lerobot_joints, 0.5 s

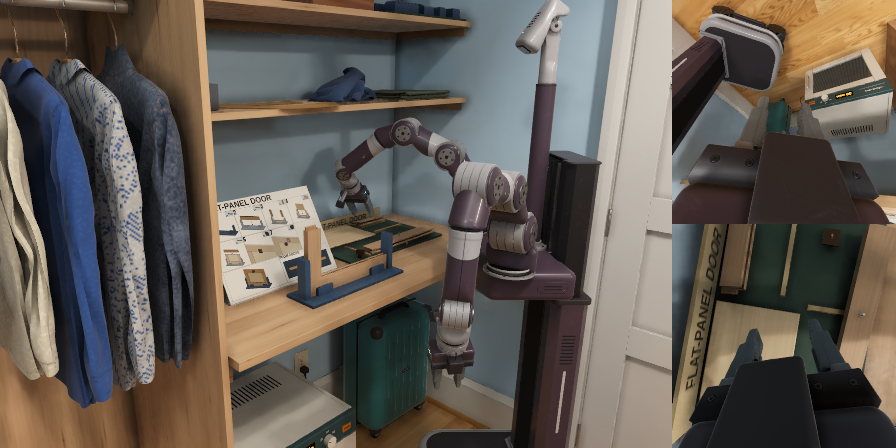R joints 25 34 19 76 141 -65 -66, 415 -491 1002, -33 -48 -81, -88 47 8, 62. L joints 54 40 24 109 23 26 19, 249 382 816, -3 -33 -94, 99 8 -6, 40. Torso joints 705. Base. Camera 494 1471 1514, 1 -96 -28, -100 -1 -1
{"right_j1.pos": 24.6, "right_j2.pos": 34.5, "right_j3.pos": 18.6, "right_j4.pos": 75.6, "right_j5.pos": 140.7, "right_j6.pos": -64.7, "right_j7.pos": -66.2, "right_grip.pos": 66, "left_j1.pos": 54.1, "left_j2.pos": 39.5, "left_j3.pos": 23.5, "left_j4.pos": 109.2, "left_j5.pos": 23.2, "left_j6.pos": 26.2, "left_j7.pos": 18.7, "left_grip.pos": 42, "t1.pos": 704.6, "forward.pos": 0.0, "left.pos": 0.0, "turn_left.pos": 0.0}

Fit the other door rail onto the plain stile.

{"right_j1.pos": 38.1, "right_j2.pos": 50.8, "right_j3.pos": 11.5, "right_j4.pos": 56.9, "right_j5.pos": 141.6, "right_j6.pos": -66.3, "right_j7.pos": -68.7, "right_grip.pos": 66, "left_j1.pos": 54.1, "left_j2.pos": 39.5, "left_j3.pos": 23.5, "left_j4.pos": 109.2, "left_j5.pos": 23.2, "left_j6.pos": 26.1, "left_j7.pos": 18.7, "left_grip.pos": 42, "t1.pos": 704.6, "forward.pos": 0.0, "left.pos": 0.0, "turn_left.pos": 0.0}
